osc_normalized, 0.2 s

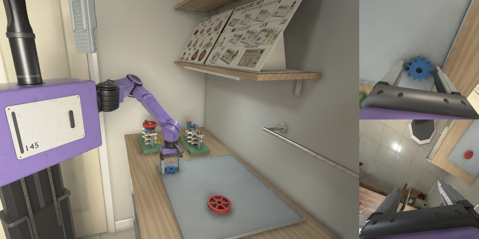R 508 -166 581, 0 0 -100, 0 100 0, 94. L 228 465 22, 0 0 -100, -60 -80 0, 76. Base. Camera 764 -285 572, -52 80 -30, 84 55 1

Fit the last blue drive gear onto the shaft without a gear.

[0.000, 0.000, 0.000, 0.000, 0.000, 0.000, -1.00, 0.000, 0.000, 0.000, 0.000, 0.000, 0.000, 0.23, 0.000, 0.000, 0.000]
